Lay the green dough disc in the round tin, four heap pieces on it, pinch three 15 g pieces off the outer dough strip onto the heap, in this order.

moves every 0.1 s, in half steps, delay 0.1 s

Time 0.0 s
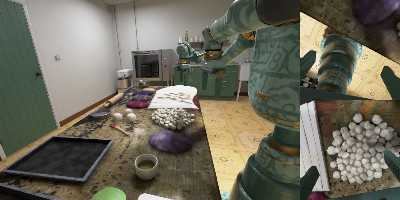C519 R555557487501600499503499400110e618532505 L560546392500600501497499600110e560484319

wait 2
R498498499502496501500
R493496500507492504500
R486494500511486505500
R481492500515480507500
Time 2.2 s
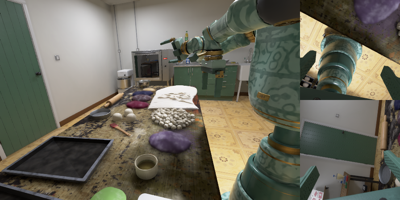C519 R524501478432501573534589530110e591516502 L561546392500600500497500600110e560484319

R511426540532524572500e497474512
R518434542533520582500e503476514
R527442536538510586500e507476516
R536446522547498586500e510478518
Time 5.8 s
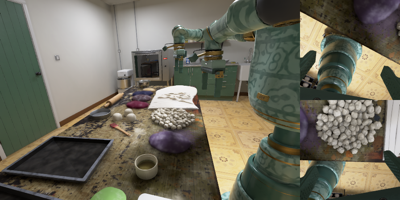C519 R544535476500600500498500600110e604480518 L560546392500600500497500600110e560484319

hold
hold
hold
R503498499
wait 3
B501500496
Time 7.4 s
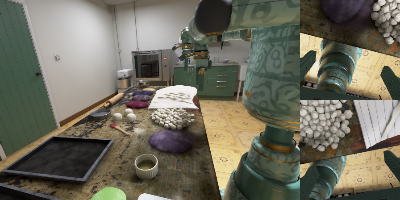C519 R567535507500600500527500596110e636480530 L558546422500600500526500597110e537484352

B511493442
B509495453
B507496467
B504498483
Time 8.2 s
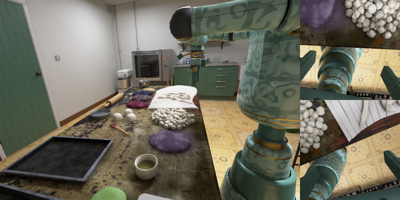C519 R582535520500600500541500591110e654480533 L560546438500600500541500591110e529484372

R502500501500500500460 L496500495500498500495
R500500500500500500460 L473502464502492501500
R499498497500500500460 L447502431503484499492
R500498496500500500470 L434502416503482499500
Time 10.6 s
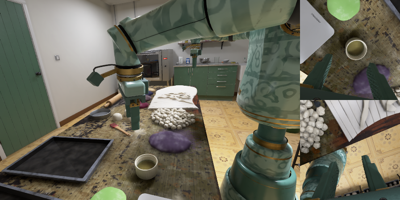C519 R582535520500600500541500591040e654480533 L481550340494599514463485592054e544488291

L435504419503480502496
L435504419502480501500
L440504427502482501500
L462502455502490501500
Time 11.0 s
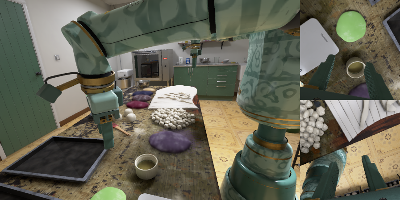C519 R582535520500600500541500591040e654480533 L467551322491598516450482585050e542489294

hold
hold
hold
hold
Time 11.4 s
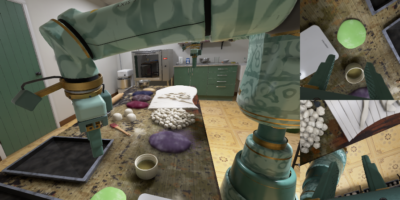C519 R582535520500600500541500591040e654480533 L466551320491598516449482584050e541490295

hold
L499498502
L499498502
hold
hold
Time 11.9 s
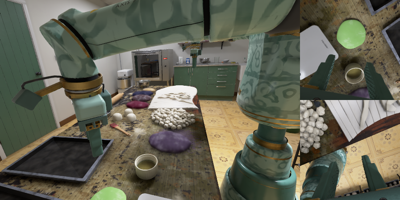C519 R582535520500600500541500591040e654480533 L465551321491598515449482584050e541490295

R501502498 L500502500
R502510501e500516500 L500510500e500512500
R502522501e499532502 L500520500e498530499
R500532500e498544503 L500532500e499542497
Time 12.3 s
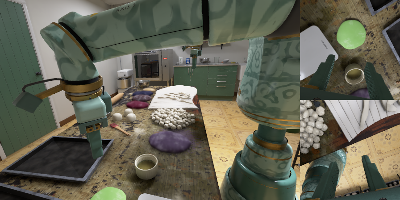C519 R582538520500600500541500591040e654484533 L465554321491598515449482584050e541493295

R500540500e498548503 L500540500e499548497
R500546500e498546503 L500546500e498548499
R501542498e498542503 L500542500e498542499
R501534498e498540503 L500534500e498538496
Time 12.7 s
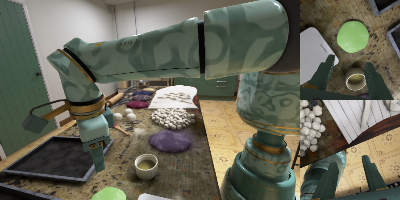C519 R582547520500600500541500591040e653494534 L465564321491598516449482584050e541503295

R500538500e498544503 L500538500e498542496
R500540500e498546503 L503540499498498499500e498544496
R502540501e498544503 L501538498e498542496
R502536501e497542505 L500536500500500500500e498542496
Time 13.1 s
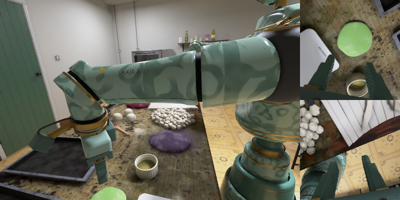C519 R582556520500600500541500591040e653504534 L465572320491599515448483584050e540512294

R500538500e495546504 L502538501e499544494
R500542500499500497500e495548504 L500542500e499546494
R501542498e497546505 L500542500e498546496
R501540498500500500500e500546504 L500542500e498544496
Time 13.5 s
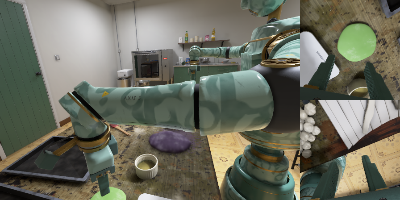C519 R582565520501600499541500591040e652514535 L465582321491598515448483584050e540522293

R502540501e500544504 L501538498e498540496
R502540501e500544504 L502538501e499540494
R500540500e498544503 L500540500e499542494
R500540500e498546503 L500540500e499542494
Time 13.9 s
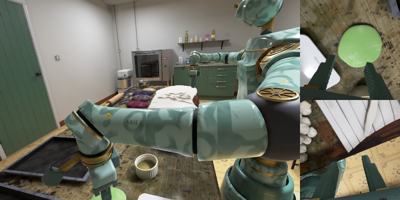C519 R582574520501600500541500591040e652524536 L465591321491598515448483584050e540531292

R501540498e500544504 L501538498e499540494
R501538498e500544504 L503536499e499540494
R500534500e500542504 L502534501e499540494
R503528499500500500500e500542504 L500528500e499538494
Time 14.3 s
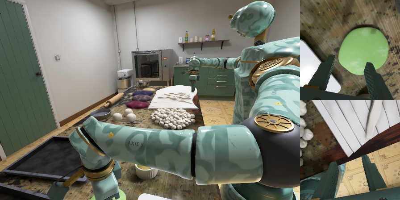C519 R582583520501600500541500591040e652533537 L465599321491598515448483584050e539540291

R503518499e501534503 L501516498e501528494
Re502518501 L503506499502500501500e503514495
L501500498
hold
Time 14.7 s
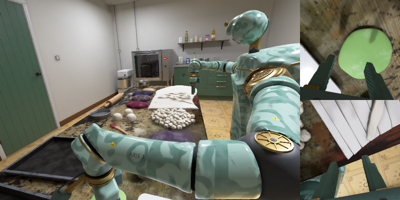C519 R582585520500600500541500591040e652538537 L465601320491598516448482584050e540544290

R500502500500500500500
hold
L502502501
L501520506
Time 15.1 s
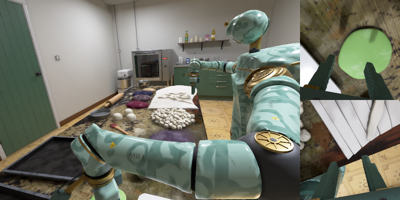C519 R582585520500600500541500591040e652538537 L465601321491598516448482584050e540544290

L501544510
L501548510499500502500
L501538506
L502530501
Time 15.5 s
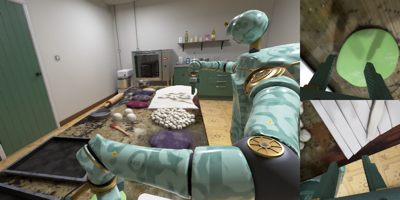C519 R582585520500600500541500591040e652538537 L465610322490598515449482584050e539547291

L500530500500500500500
L500520500
hold
hold
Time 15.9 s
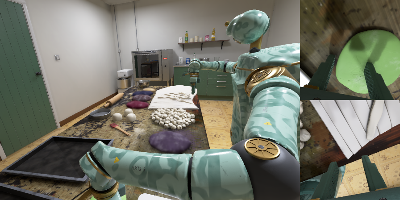C519 R582585520500600500541500591040e652538537 L465613322490598515449481584050e539548291

L502512501499500497460
L502510501499500497460
L502510497498502499490
L503512495498502499493
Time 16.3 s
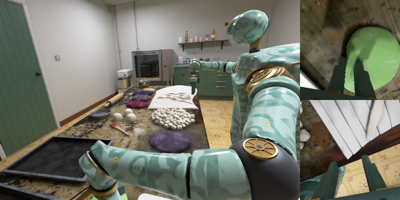C519 R582585520500600500541500591040e652538537 L465613323490598516449481584026e539548291

hold
hold
hold
hold
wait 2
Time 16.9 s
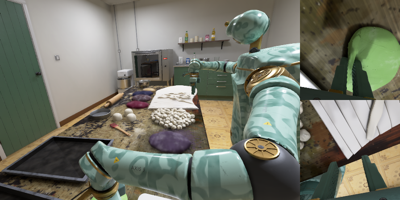C519 R582585520500600500541500591040e652538537 L465613323490598516449481584009e539548291

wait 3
L502512497497500498496
hold
hold
L504510498
L504496498
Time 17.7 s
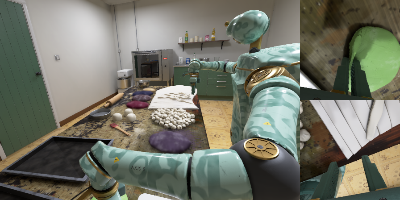C519 R582585520500600500541500591040e652538537 L465613323490598516449481584006e539548291

L502480497498500499507
L499458502
L497440505
L495430508
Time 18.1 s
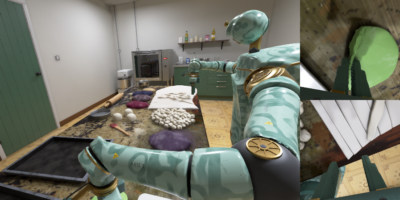C519 R582585520500600500541500591040e652538537 L465607323490598515449482584006e539546291

L494428510
L491428514500494500500
L490430515502488501500
L489432517503480502500
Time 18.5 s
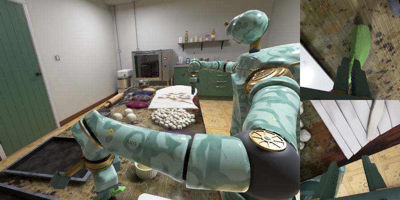C519 R582585520500600500541500591040e652538537 L463590326489598515445482582006e537543292

L487430520503472502500
L486430519502470504500
L484430521504468505500
L486430522504468505500
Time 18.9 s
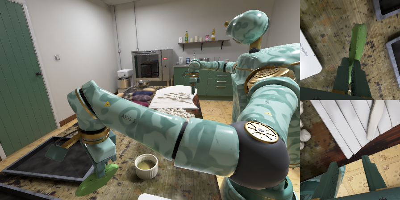C519 R582585520500600500541500591040e652538537 L460576329485598514431479569006e533540295

L487432520502470504500
L491454514503480502500
L497482505502492501500
hold
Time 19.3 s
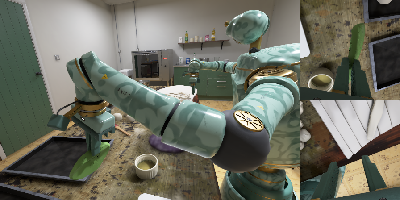C519 R582585520500600500541500591040e652538537 L458564333481597514420476555006e530538298

hold
hold
hold
hold
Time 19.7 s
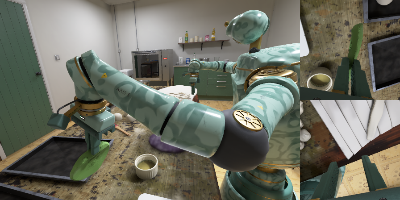C519 R582585520500600500541500591040e652538537 L458565333480597513420476555006e530538298

hold
L503498499
hold
hold
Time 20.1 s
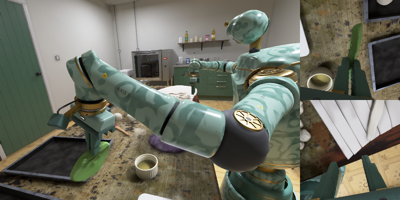C519 R582585520500600500541500591040e652538537 L458565333480597513420476555006e531538297

hold
hold
B501500498
B502501492
B504502483
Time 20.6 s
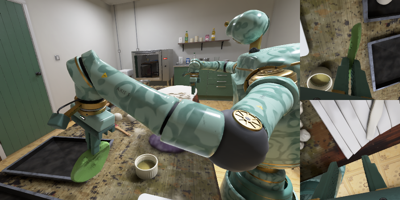C519 R583585521500600500542500591040e653538537 L457565335481597514421476556006e529538299

B507503473
B510504462
B513504454
B515505445
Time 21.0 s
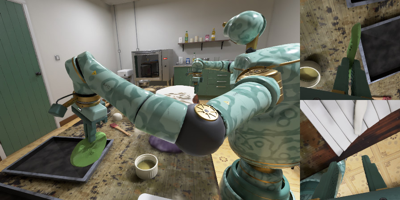C519 R593585526500600500552500585040e664538535 L447565355482597516427476565006e515538311

B516506439
B518506433
B520506428
B521507423
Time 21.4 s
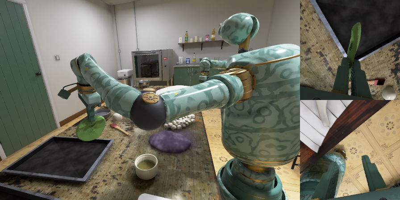C519 R612585533500600500568500573040e684538528 L435565395486597519442476578006e492538338

B522507421
B522507420
B521507421
B521507422
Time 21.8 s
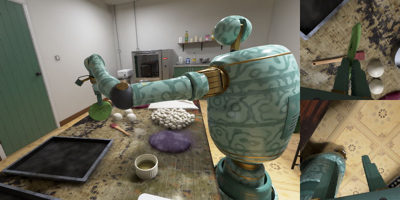C519 R636585537500600500584500554040e704538514 L431565446491597522462476590006e473538377

B520507428
B519506432
B517506438
B515505445
